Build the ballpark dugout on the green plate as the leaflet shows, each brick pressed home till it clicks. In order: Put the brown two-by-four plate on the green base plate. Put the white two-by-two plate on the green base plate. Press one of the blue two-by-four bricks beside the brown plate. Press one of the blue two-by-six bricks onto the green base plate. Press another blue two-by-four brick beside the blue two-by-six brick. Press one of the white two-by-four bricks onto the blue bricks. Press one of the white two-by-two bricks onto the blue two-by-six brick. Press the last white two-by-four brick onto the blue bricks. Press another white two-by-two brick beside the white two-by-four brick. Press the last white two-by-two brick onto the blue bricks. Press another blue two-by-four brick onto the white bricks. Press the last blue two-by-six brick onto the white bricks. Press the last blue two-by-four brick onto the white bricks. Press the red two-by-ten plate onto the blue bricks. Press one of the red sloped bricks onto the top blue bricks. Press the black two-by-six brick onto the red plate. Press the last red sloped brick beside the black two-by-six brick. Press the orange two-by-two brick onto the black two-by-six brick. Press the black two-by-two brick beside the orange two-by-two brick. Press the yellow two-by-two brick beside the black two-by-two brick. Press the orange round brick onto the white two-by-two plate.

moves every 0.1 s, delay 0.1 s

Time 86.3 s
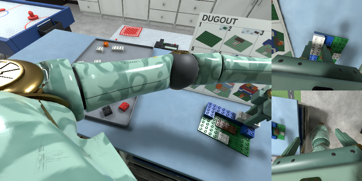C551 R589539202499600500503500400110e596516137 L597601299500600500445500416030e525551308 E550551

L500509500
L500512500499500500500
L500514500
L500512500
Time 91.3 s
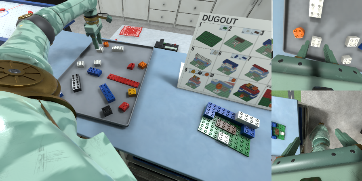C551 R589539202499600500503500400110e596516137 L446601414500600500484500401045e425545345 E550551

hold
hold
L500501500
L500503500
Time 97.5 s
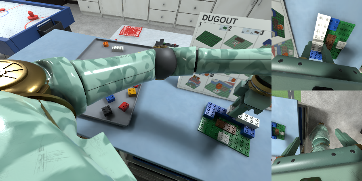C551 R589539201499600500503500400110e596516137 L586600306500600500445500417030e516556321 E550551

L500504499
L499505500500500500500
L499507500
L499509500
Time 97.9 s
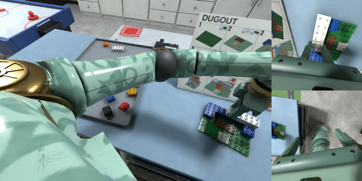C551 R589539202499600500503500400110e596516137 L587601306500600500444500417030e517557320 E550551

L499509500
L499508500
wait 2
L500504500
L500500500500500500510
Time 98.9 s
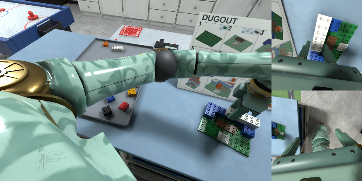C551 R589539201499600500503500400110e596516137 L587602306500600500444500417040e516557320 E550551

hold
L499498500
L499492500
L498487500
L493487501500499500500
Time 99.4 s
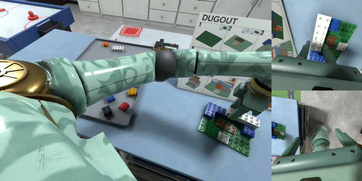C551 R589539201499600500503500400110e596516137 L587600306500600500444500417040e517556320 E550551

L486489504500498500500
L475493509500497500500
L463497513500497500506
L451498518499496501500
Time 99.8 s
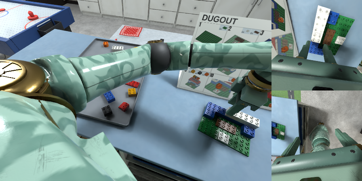C551 R589539201499600500503500400110e596516137 L581596308501600501447501415040e512554327 E550551

L443498522499495501500e451501536
L440498526500494501500e446501533
L440498529500494501500e443498528
L442498532499494501500e440496523
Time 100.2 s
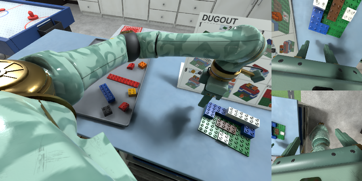C551 R589539201499600500503500400110e596516137 L557595317501600501453501412046e491555342 E550551

L443498535499494501500e439496518
L444500538500494502500e439496512
L446501540500494502500e440496506
L448501542500494501500
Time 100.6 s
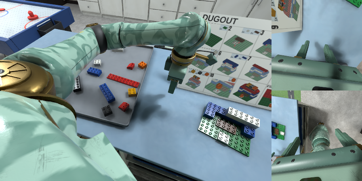C551 R589539201499600500503500400110e596516137 L533594332501600500461501408046e463553350 E550551

L450503544500494501500
L453504547500494501500
L455505549500494500500
L457505551500494500500
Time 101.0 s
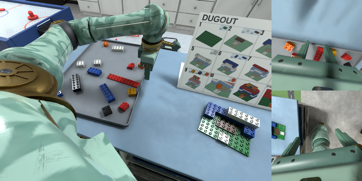C551 R589539201499600500503500400110e596516137 L511596352500600500470500405046e439551349 E550551

L459505552500494501500
L463506553501494501500
L465506555501494500500
L467504557501494500500
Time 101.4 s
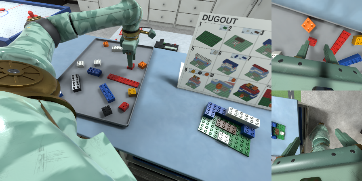C551 R589539201499600500503500400110e596516137 L493598375500600499479499402046e427547346 E550551

L469503558501494500500
L473503555501495500500
L477502552501495500500
L482501542501496501500
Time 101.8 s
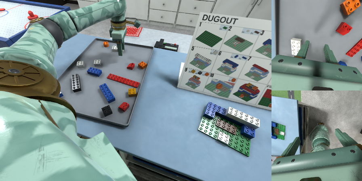C551 R589539201499600500503500400110e596516137 L479600400501600499487499401046e431549347 E550551

L488500531501497501500
L494500519
L498500509502499500500
L500499503
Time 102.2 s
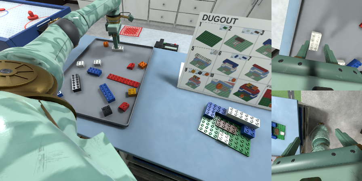C551 R589539201499600500503500400110e596516137 L473601415500600499492499400046e442550350 E550551

L500499501
hold
hold
hold
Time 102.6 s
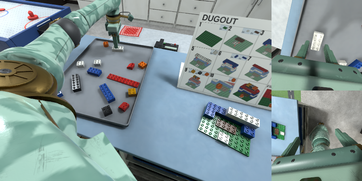C551 R589539201499600500503500400110e596516137 L473601416500600500492500400046e442550350 E550551

hold
L500501500
L500503500
L500508500
L500513500
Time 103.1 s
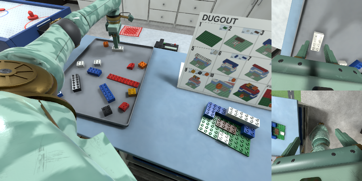C551 R589539201499600500503500400110e596516137 L473601416500600500492500400046e443550350 E550551

L499513500
L500509499
L500504499
L500501500500500500460
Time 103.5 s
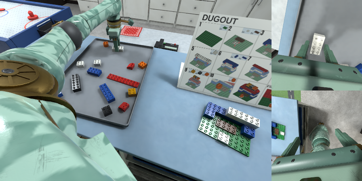C551 R589539201499600500503500400110e596516137 L473607416500600500492500400046e443552350 E550551

L500500500500500500460
L500500500500500500469
hold
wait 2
L500498499
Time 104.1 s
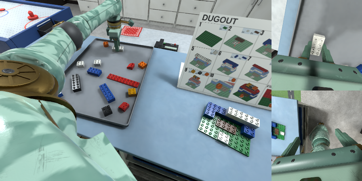C551 R589539201499600500503500400110e596516137 L473607416500600500492500400030e443552350 E550551

L501493494500501500500
L503486488
L508481477500502500500
L513480466500504500500
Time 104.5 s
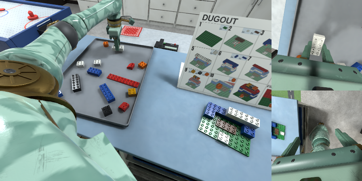C551 R589539201499600500503500400110e596516137 L475603412500600501491501400030e440551349 E550551

L518486454499505500500
L523493445498505500500
L527495441498506500500
L530495440498507500500
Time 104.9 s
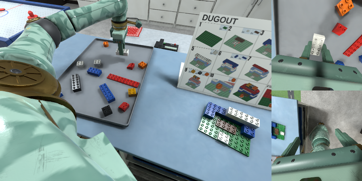C551 R589539201499600500503500400110e596516137 L483598391499600501484501401030e428548346 E550551

L532494441498506499500
L535493443499506499500
L538493444499506500500
L540493446499506500500
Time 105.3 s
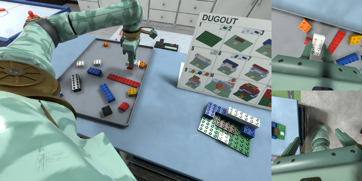C551 R589539201499600500503500400110e596516137 L498595366500600501474501403030e427548346 E550551

L543494449499506500500
L546495451499507500500
L548496454499507500500
L550497456500506499500
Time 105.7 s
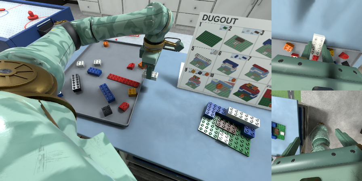C551 R589539201499600500503500400110e596516137 L517593344499600500465500406030e444551350 E550551

L552498459500506499500
L554499462499506499500
L557500466499506499500
L558501470500506499500e562506480
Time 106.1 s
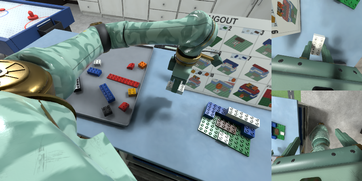C551 R589539201499600500503500400110e596516137 L541593326499600500456499410030e470553349 E550551

L559502473500506499500e559507475
L557502476500506499500e554505471
L549501482500505499500
L540500488500504498500
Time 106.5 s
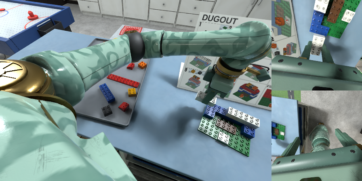C551 R589539201499600500503500400110e596516137 L566594315498600500448499414030e497554339 E550551

L527501493500503498500
L516502497
L507501499
hold
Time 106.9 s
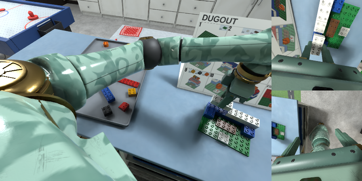C551 R589539201499600500503500400110e596516137 L577594312499600500445499416030e508554330 E550551

hold
hold
hold
L500503501
L500507502501501500500
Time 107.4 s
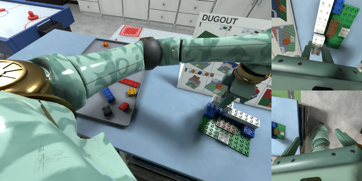C551 R589539201499600500503500400110e596516137 L577595312500600500445500416030e508554330 E550551

L499510501
L499511500
L500510500
L501508499
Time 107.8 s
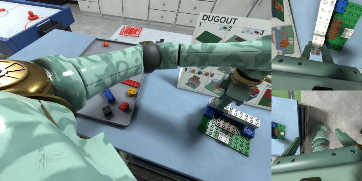C551 R589539201499600500503500400110e596516137 L577599312500600500445500417030e508557329 E550551

L501505499
L500504499
L500506500
L499509500
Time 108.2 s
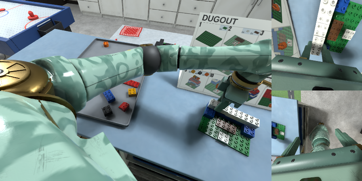C551 R589539202499600500503500400110e596516137 L577601312500600501445501417030e508559329 E550551

L499512500
L499514500
L499512500
hold
hold
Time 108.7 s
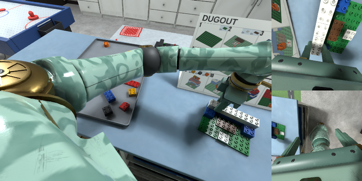C551 R589539202499600500503500400110e596516138 L578602313501600501445501417030e508560329 E550551

L500506500
L500500500499500501510
L499499500
L499499500500500500500e500503498
hold
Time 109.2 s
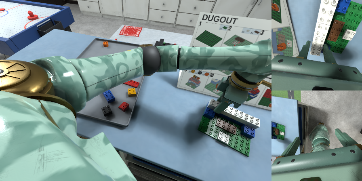C551 R589539201499600500503500400110e595516137 L577602312500600499445499417040e507559329 E550551

hold
hold
L500498499
L500492499
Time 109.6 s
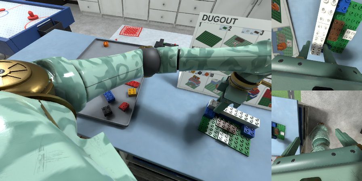C551 R589539202499600500503500400110e596516137 L577602312500600500445500417040e508560328 E550551

L498487500
L493487503500499500500
L487489507500498500500
L476493512500497500500
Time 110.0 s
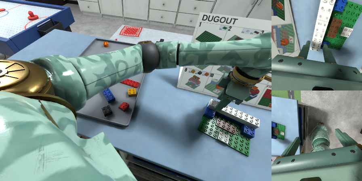C551 R589539202499600500503500400110e596516137 L575597313500600500445500416040e507557330 E550551

L465497518500496500506
L454499524500494500500
L447499528499493501500e449500528
L443498531499493501500e444499524
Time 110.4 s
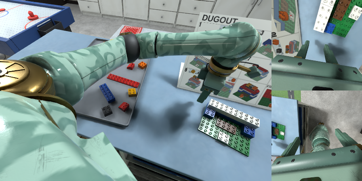C551 R589539201499600500503500400110e596516137 L559596322501600500452501412046e493556340 E550551

L442497533500492501500e441497520
L442498534500492501500
L443499535500493501500
L444500535500493501500
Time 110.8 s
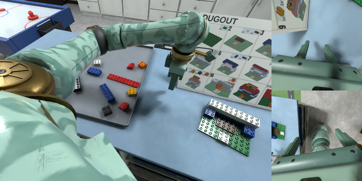C551 R589539201499600500503500400110e596516137 L534595337501600500462501407046e467555349 E550551

L443501536499492501500
L444501537499492501500
L445502538500493501500
L445503538501493501500
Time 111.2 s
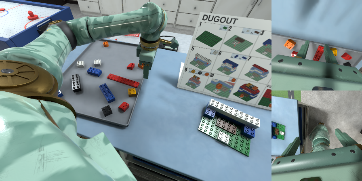C551 R589539201499600500503500400110e596516137 L509595353501600500473500404046e440551349 E550551

L446504538500492500500
L447504539500492500500
L448505540501493501500
L448505541501493501500
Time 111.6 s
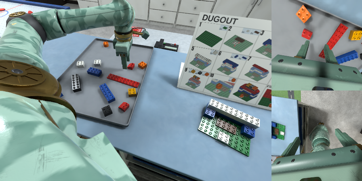C551 R589539201499600500503500400110e596516137 L485597370500600500485500401046e420543343 E550551

L449505541500493500500
L449504541500493500500
L450504541501492500500
L451503541501492500500
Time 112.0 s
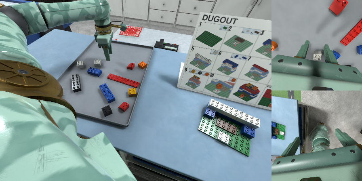C551 R589539201499600500503500400110e596516137 L463600389500600499495499400046e412537338 E550551

L454502540501493500500
L462501535500494501500
L470501528500495501500
L480501519
